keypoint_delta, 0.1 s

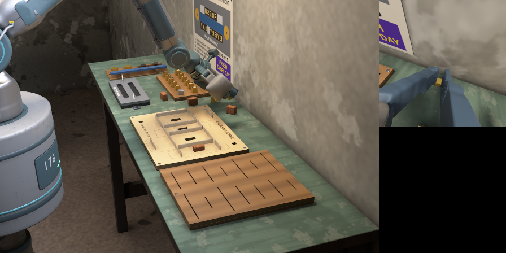R 119 616 1591, 71 64 29, 38 0 -93, 10. Base. Camera 651, -1 42 91, 100 3 0

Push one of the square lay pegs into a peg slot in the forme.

R497490491511499473499499491 B500500500
